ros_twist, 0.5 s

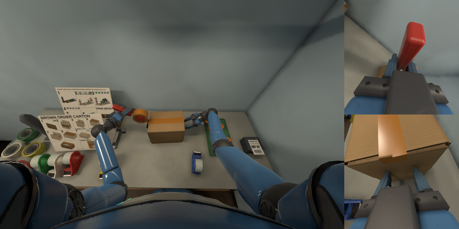R 610 -107 130, -1 79 -62, 100 2 0, 60. L 610 314 286, 87 -36 -32, 1 -65 76, 27. Base. Head 0 52. Camera 106 1 904, 61 0 -79, 0 -100 0

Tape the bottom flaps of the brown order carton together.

right_twist: {linear: {x: 0.000, y: 0.000, z: 0.000}, angular: {x: 0.00, y: 0.00, z: 0.00}}
right_gripper: {position: 0.060}
left_twist: {linear: {x: -0.001, y: -0.002, z: 0.052}, angular: {x: 0.40, y: 0.01, z: -0.01}}
left_gripper: {position: 0.000}
cmd_vel: {linear: {x: 0.000, y: 0.000}, angular: {z: 0.000}}
head: {pan: 0.00, tilt: 0.00}
